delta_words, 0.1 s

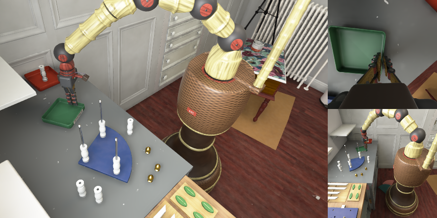R -346 836 841, 0 100 0, 7 0 100, 8. Base. Camera 1628, 10 70 71, 99 -14 0

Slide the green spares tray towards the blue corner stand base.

R right 2 near 1 ccw 1 open 1 B500500500
